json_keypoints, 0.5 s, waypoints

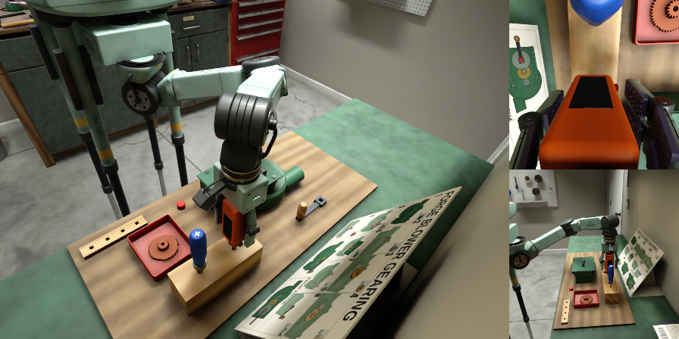R 745 -88 159, 0 -1 -100, -100 3 0, 66. Camera 994 -318 623, -51 53 -68, 67 74 8
{"arm": {"points": [745.5, -87.4, 279.5, 788.0, -89.5, 159.4, 702.5, -86.8, 159.5]}}

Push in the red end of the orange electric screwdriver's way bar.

{"arm": {"points": [721.2, -37.1, 320.7, 773.0, -39.6, 204.3, 687.8, -37.0, 197.7]}}
